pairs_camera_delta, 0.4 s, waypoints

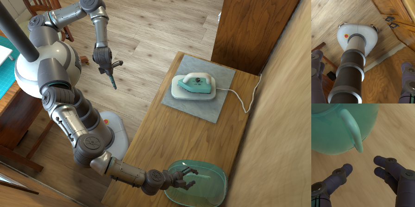R 134 261 900, 84 7 54, 12 -99 -7, 24, tips 0 -18 96, 8 17 96, -8 17 97. L -198 -113 1165, 6 45 89, 35 83 -44, 83, tips 0 50 96, 8 -49 97, -8 -49 97. Camera 1199, -6 -45 -89

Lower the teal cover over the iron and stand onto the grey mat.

R: position x=+21 y=+3 z=+37 rotation rx=+0.0 ry=-0.1 rz=+0.0 grip=+1 thumb thumb_x=+0 thumb_y=+0 thumb_z=+0 index index_x=+0 index_y=+0 index_z=+0 middle middle_x=+0 middle_y=-1 middle_z=-1 | L: position x=+0 y=+0 z=+0
